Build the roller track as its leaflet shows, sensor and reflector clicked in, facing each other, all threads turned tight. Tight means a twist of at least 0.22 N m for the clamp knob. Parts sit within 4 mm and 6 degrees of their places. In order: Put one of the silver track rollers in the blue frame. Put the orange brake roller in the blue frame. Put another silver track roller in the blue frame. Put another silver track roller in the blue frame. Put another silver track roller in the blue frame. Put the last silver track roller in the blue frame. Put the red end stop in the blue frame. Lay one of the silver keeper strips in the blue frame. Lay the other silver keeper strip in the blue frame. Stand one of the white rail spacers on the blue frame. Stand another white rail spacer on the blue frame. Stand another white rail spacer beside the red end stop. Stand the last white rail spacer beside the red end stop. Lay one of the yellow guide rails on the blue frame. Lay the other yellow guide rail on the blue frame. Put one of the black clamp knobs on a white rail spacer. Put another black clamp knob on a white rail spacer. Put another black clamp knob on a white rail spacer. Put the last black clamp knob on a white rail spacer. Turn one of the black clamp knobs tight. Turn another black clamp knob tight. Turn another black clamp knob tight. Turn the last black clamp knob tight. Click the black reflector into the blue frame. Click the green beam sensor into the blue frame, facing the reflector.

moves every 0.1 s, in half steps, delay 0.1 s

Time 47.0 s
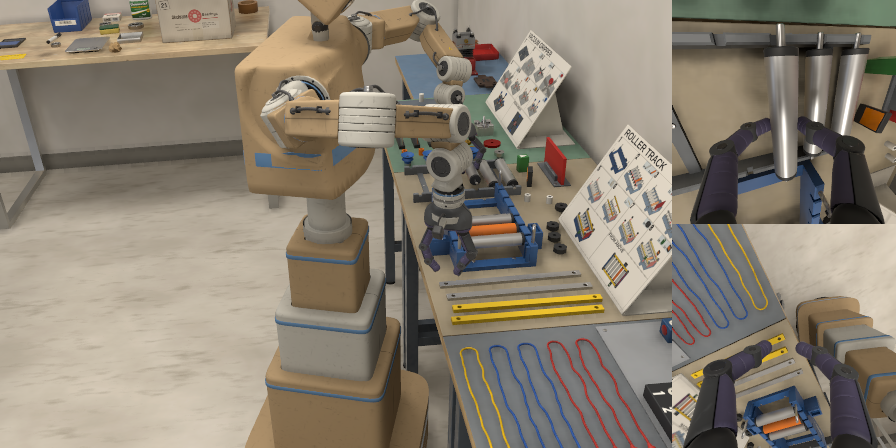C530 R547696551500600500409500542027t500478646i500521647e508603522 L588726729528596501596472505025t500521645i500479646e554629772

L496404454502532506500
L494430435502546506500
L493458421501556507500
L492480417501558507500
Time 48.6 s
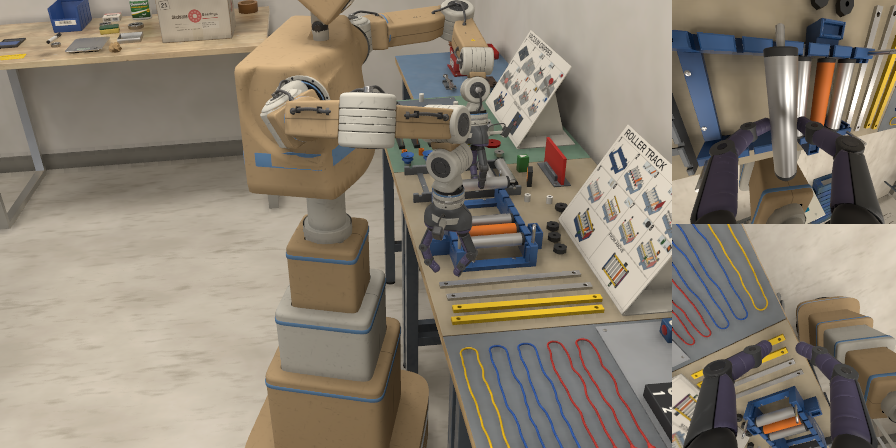C530 R547696551500600500409500542027t500478646i500521647e508603522 L583711666502594467510467406025t500521645i500479646e576624740

L497534500
L498514504
Lt500480492i500531485
hold
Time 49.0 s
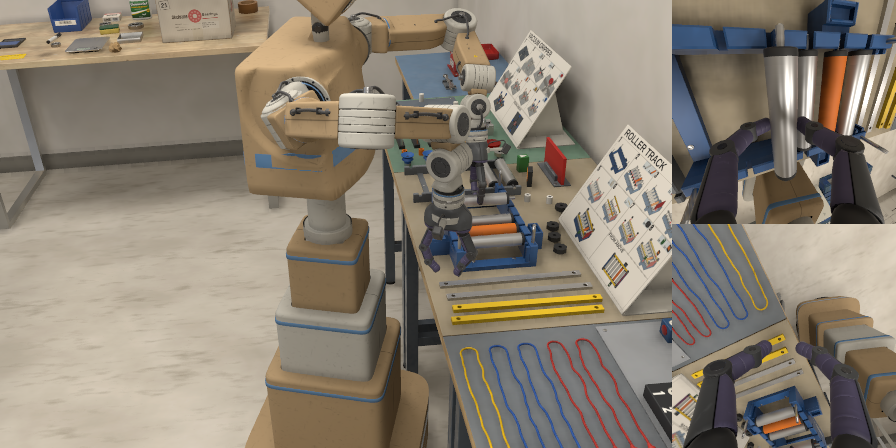C530 R547696551500600500409500542027t500478646i500521647e507603522 L583720664502594466506466406025t500521645i500479646e576629737

hold
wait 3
L498496504
hold
hold
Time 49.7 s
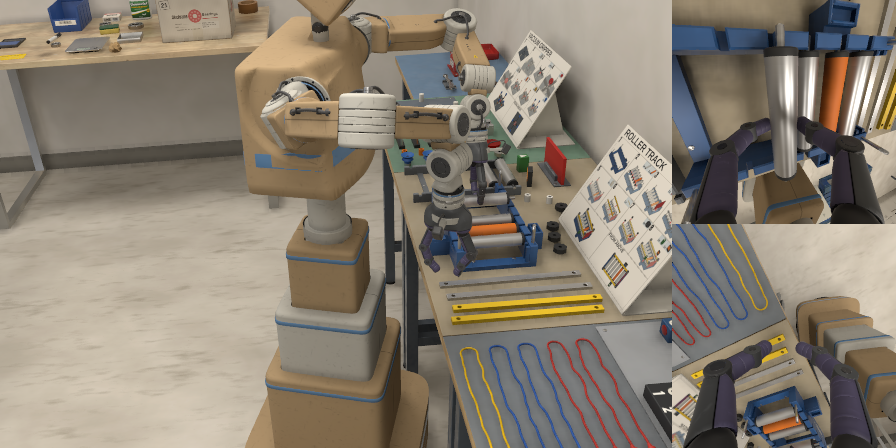C530 R547696551500600500409500542027t500478646i500521647e507603522 L583720665502594466506466406025t500521645i500479646e576629738

hold
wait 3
L498508501
L498520501
L498528501
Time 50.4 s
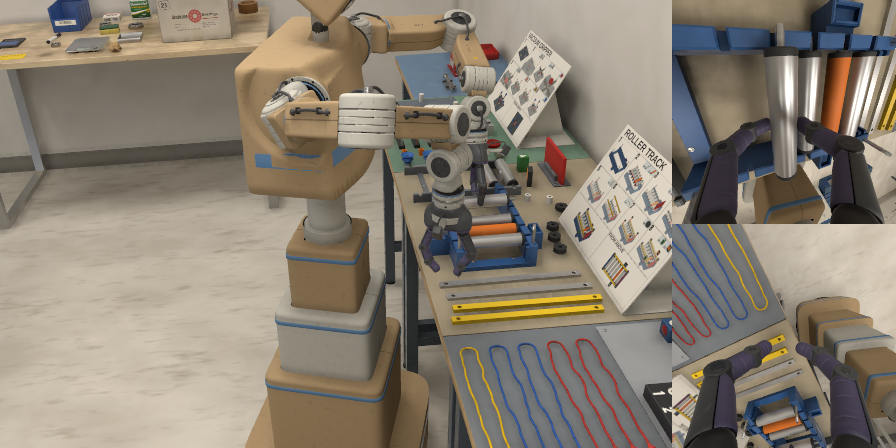C530 R547696551500600500409500542027t500478646i500521647e507603522 L583722665502594466506466406025t500521645i500479646e576630738

L498528501
L497522500
L497514500t500485494i500524490
L498508501t500495499i500509498
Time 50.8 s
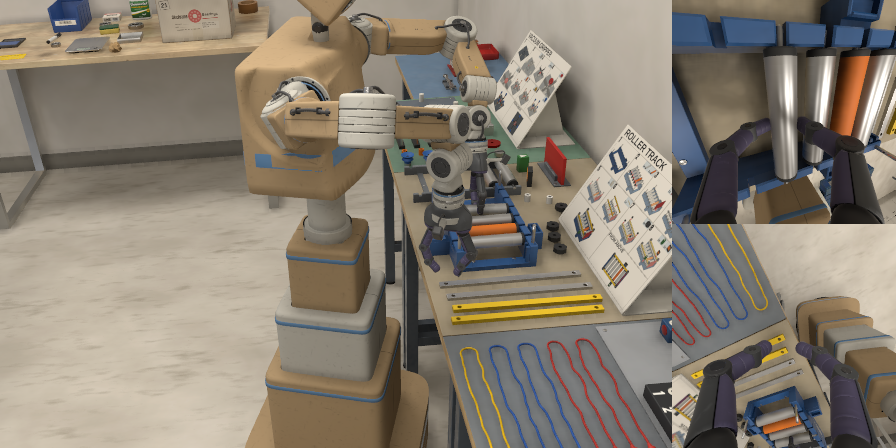C530 R547696551500600500409500542027t500478646i500521647e507603522 L583728665502594466506466406025t500521645i500479646e576634736

L498504501t500501500i500499500
Lt500503500i500497500
Lt500503500i500496500
hold
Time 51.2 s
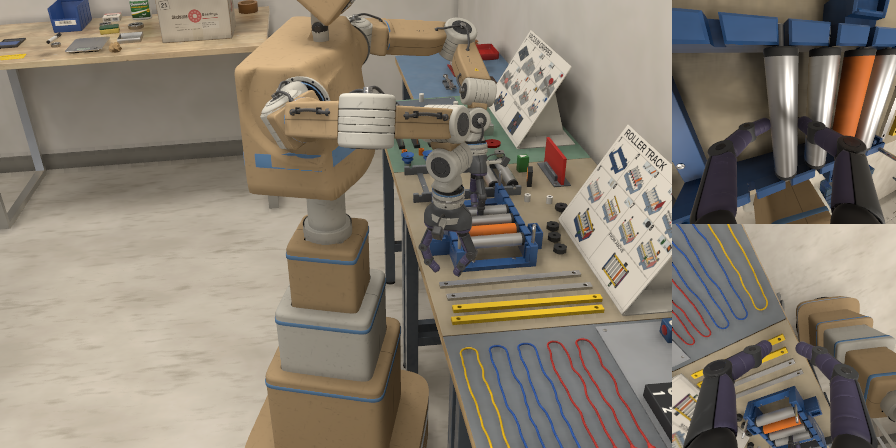C530 R546696551500600500409500542027t500478646i500521647e507603522 L583729665502594466506466406031t500524646i500477647e576635736

hold
Lt500501500
Lt500502500i500499500
hold
Li500499500
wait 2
L498476501
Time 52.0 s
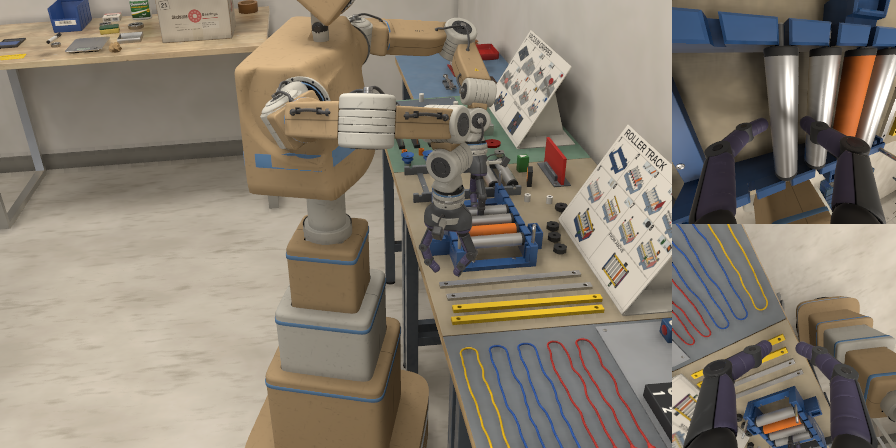C530 R547696551500600500409500542027t500478646i500521647e508603522 L583729665502594466506466406037t500527646i500474647e576635736

L498452504500498500500
L500422513501492502500
L506404526504484505500
L511422552508466507500
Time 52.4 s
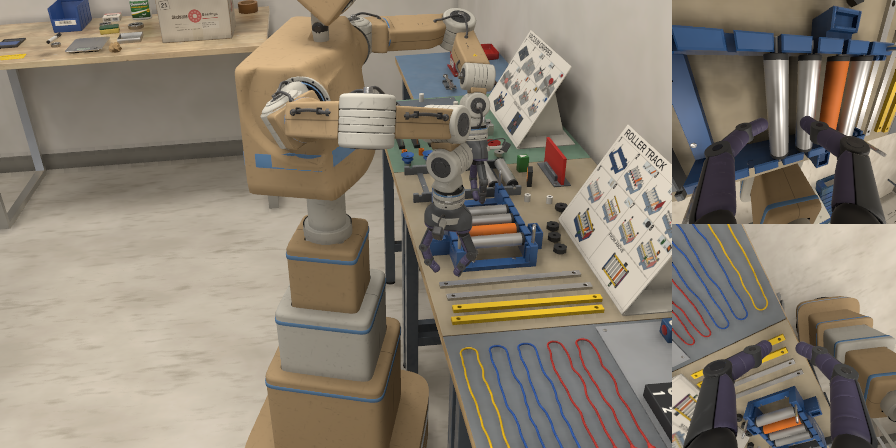C530 R547696551500600500409500542027t500478646i500521647e508603522 L584716667503594466510466407037t500527646i500473647e576629739

L519448577511448507500
L525474598512434508500e477476552
L529492610512424508500e474484554
L529498615509420505500e470492552
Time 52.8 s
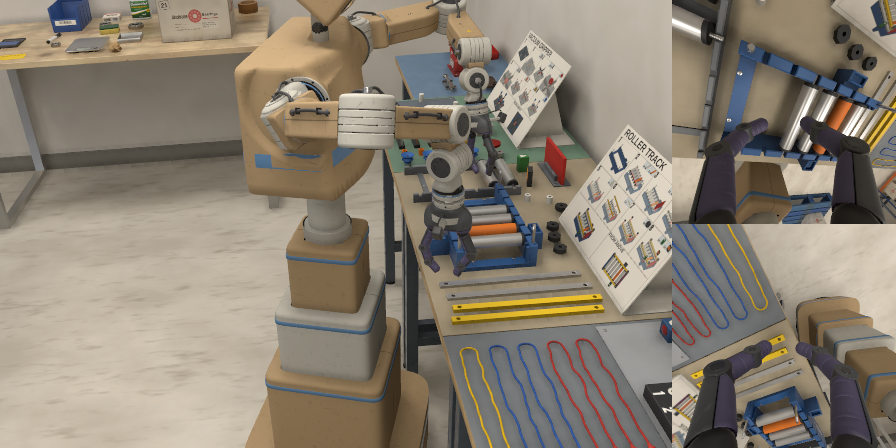C530 R546696551500600500409500542027t500478646i500521647e507603522 L589707685510596476550474417037t500527646i500473647e572621749

L529498615508418501500
L530498617507418499500
L529498613505422496500
L527500607502426493500
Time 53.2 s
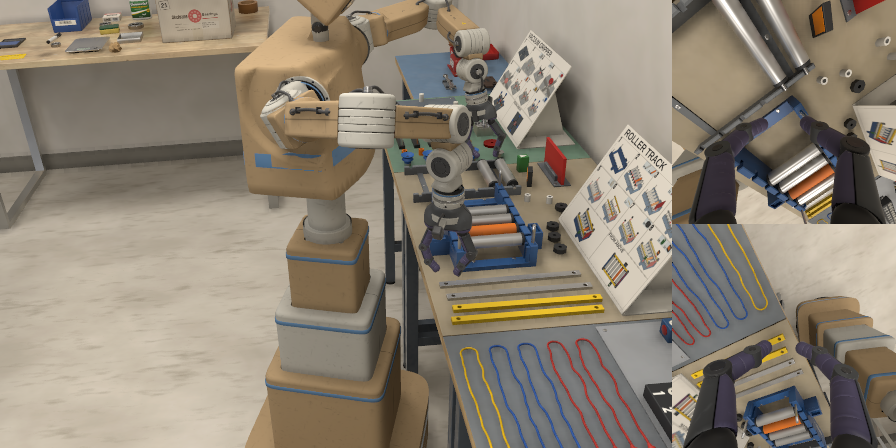C530 R547696551500600500409500542027t500478646i500521647e508603522 L596707710520597490589478461037t500527646i500473647e564620762

L523506592501436492500
L518528570501450494500
L510548544502468496500
L504546520502484496500
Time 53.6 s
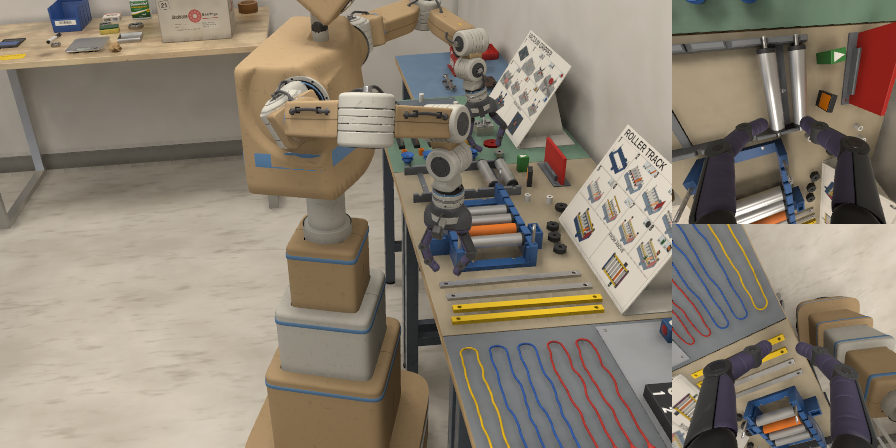C530 R546696551500600500409500542027t500478646i500521647e508603522 L601712729526597500596474502037t500527646i500473647e557623770

L499534506
L497516500
L497502500
hold
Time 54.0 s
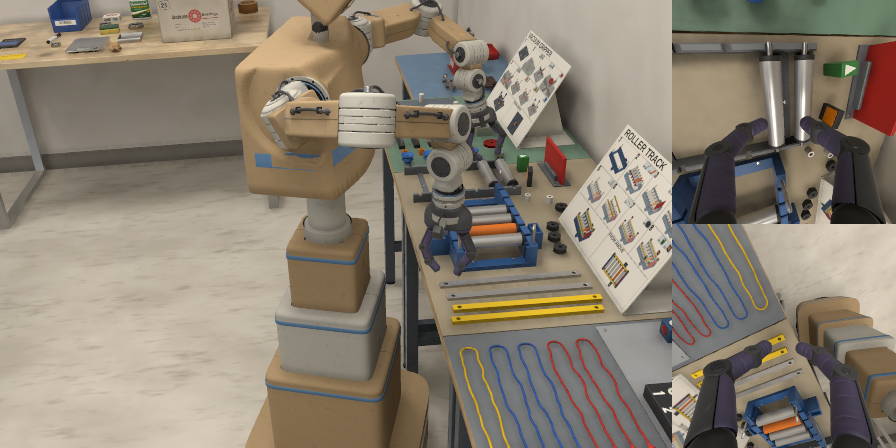C530 R547696551500600500409500542027t500478646i500521647e508603522 L602719730527596502596473506037t500527646i500473647e557627770

hold
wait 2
L499496498e506492495
L497496497
hold
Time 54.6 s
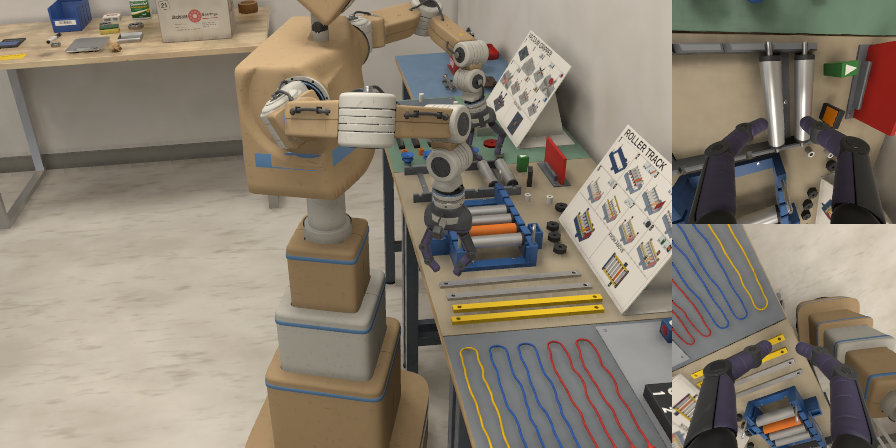C530 R547696551500600500409500542027t500478646i500521647e508603522 L602719730528596502596472506037t500527646i500473647e557626770

hold
hold
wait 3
L497510500
L497524500
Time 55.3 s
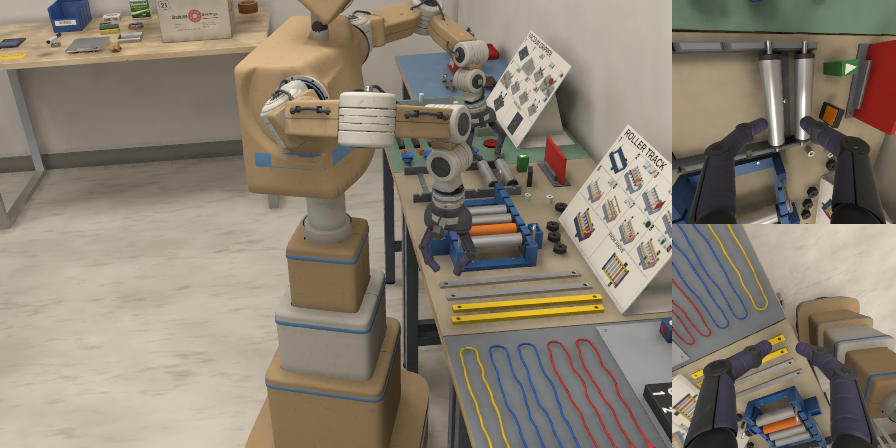C530 R547696551500600500409500542027t500478646i500521647e508603522 L602719730528596502596472506037t500527646i500473647e557626770

L497544500
L497556500
L497550500
L497536500t500496500i500505500
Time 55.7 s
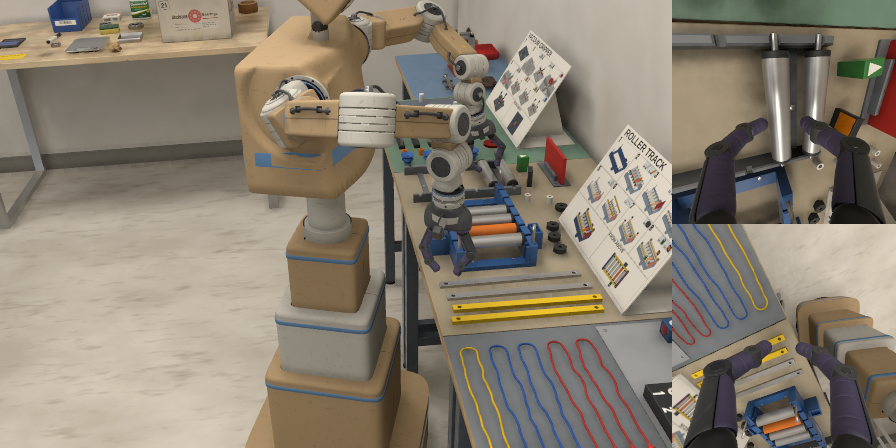C530 R547696551500600500409500542027t500478646i500521647e508603522 L602729730527596502596473506037t500527646i500473647e559630768

L497522500
L497514500t500496500i500505500
Lt500496500i500505500
Lt500497499i500505498
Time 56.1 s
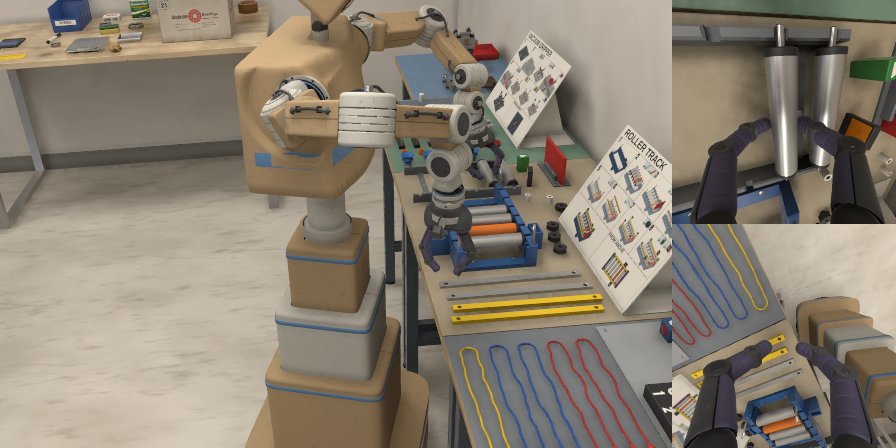C530 R547696551500600500409500542027t500478646i500521647e508603522 L602735730527596502596473506029t500524646i500477647e560633766

L497498500t500489496i500516494
Lt500481492i500527488
L497494500t500478491i500530486
L497478500
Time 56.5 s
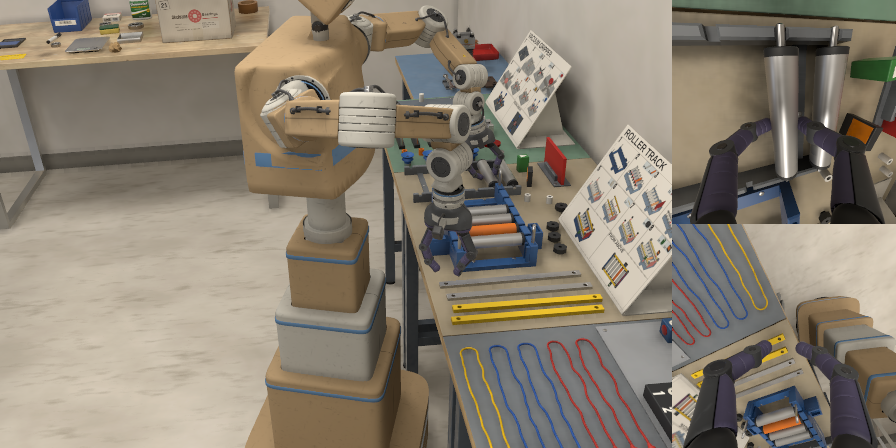C530 R547696551500600500409500542027t500478646i500521647e508603522 L602735730527596502596473506026t500522645i500480646e560634766

L497456500
L497426497500502500500
L494400492500508500500
Re504502502 L481396479501520504500e493452508
